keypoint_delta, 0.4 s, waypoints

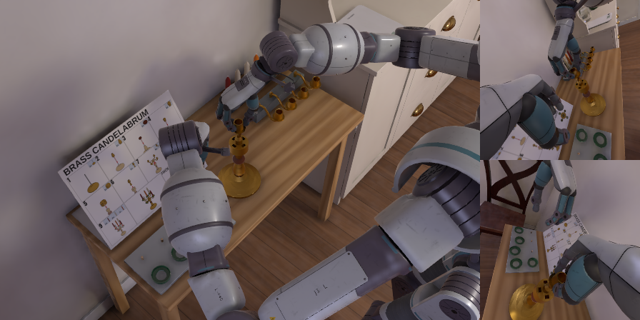R -11 1211 1063, -1 100 -1, -96 -1 -27, 17, tips 20 38 152, 31 77 154, 5 74 154. L -112 1176 900, 1 100 0, -2 0 -100, 44, tips 21 -26 153, 30 -90 154, 6 -90 154. Base. Camera 1485, 0 79 61, 100 1 0

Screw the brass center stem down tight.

R498506501489499495517500505t509524493i498485495m501494497 L499501500500499496500499505t500500500 B500500500
